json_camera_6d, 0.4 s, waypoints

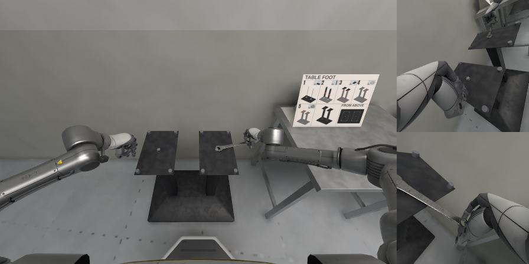R 295 67 882, -3 63 78, -20 -76 61, 8, tips 17 34 122, 19 68 123, 7 48 68, -11 47 60. L -299 102 669, 0 67 75, -57 61 -55, 0, tips 22 -47 87, 19 -51 134, 6 -47 80, -11 -43 72. Base. Head 0 48. Camera 1403, 0 -67 -74
{"right": {"position": [0.295, 0.067, 0.882], "rotation": [-0.980, 0.137, -0.146, -0.199, -0.764, 0.614], "gripper": 0.008, "thumb": [0.017, 0.034, 0.122], "index": [0.019, 0.068, 0.123], "middle": [0.007, 0.048, 0.068], "ring": [-0.011, 0.047, 0.060]}, "left": {"position": [-0.299, 0.102, 0.669], "rotation": [0.819, 0.426, -0.384, -0.574, 0.611, -0.545], "gripper": 0.000, "thumb": [0.022, -0.047, 0.087], "index": [0.019, -0.051, 0.134], "middle": [0.006, -0.047, 0.080], "ring": [-0.011, -0.043, 0.072]}, "base": [0.000, 0.000, 0.000], "head": [0.001, 0.837]}

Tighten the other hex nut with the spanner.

{"right": {"position": [0.291, 0.070, 0.876], "rotation": [-0.984, 0.121, -0.132, -0.177, -0.766, 0.618], "gripper": 0.000, "thumb": [0.025, 0.053, 0.115], "index": [0.021, 0.050, 0.114], "middle": [0.007, 0.048, 0.068], "ring": [-0.011, 0.047, 0.060]}, "left": {"position": [-0.299, 0.102, 0.669], "rotation": [0.819, 0.426, -0.384, -0.574, 0.611, -0.545], "gripper": 0.000, "thumb": [0.022, -0.047, 0.086], "index": [0.018, -0.051, 0.135], "middle": [0.007, -0.047, 0.081], "ring": [-0.011, -0.043, 0.073]}, "base": [0.000, 0.000, 0.000], "head": [-0.001, 0.836]}
